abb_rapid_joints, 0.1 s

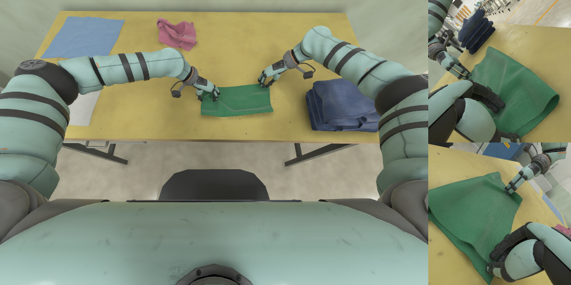R joints 66 52 -65 63 139 -75 -58, 561 -224 814, 0 0 -100, 0 100 0, 4, tips 13 31 105, 18 47 105, 3 48 105. L joints 74 42 -79 87 114 -48 -28, 492 26 813, 1 -3 -100, -4 100 -3, 42, tips 12 -12 105, 18 -65 105, 4 -68 105. Torso joints 229. Base. Head 0 63. Camera 126 0 1325, 32 0 -95, 0 -100 0
T_ROB_R: MoveAbsJ [65.8,51.7,-65.4,63.3,138.8,-75.1,-58.2], vmax, fine, tool0;
T_ROB_R: g_MoveTo 3.9;
T_ROB_R: Set_thumb [13.0,31.0,104.6];
T_ROB_R: Set_index [17.9,47.4,104.9];
T_ROB_R: Set_middle [3.4,47.6,105.3];
T_ROB_L: MoveAbsJ [73.7,41.9,-79.1,86.6,113.5,-47.9,-28.1], vmax, fine, tool0;
T_ROB_L: g_MoveTo 41.7;
T_ROB_L: Set_thumb [12.5,-11.9,104.5];
T_ROB_L: Set_index [17.8,-64.9,105.0];
T_ROB_L: Set_middle [3.6,-67.5,105.1];
Set_torso [229.2];
Set_base [0.0,0.0,0.0];
Set_head [-0.1,63.0];

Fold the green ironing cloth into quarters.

T_ROB_R: MoveAbsJ [65.9,51.6,-65.5,63.1,138.8,-75.2,-58.2], vmax, fine, tool0;
T_ROB_R: g_MoveTo 3.3;
T_ROB_R: Set_thumb [12.4,31.2,104.6];
T_ROB_R: Set_index [17.8,47.1,105.4];
T_ROB_R: Set_middle [3.4,47.9,105.5];
T_ROB_L: MoveAbsJ [73.8,41.3,-79.2,86.0,113.4,-47.9,-28.1], vmax, fine, tool0;
T_ROB_L: g_MoveTo 33.9;
T_ROB_L: Set_thumb [12.5,-16.9,104.5];
T_ROB_L: Set_index [17.8,-60.9,105.0];
T_ROB_L: Set_middle [3.6,-62.5,105.1];
Set_head [-0.1,62.9];
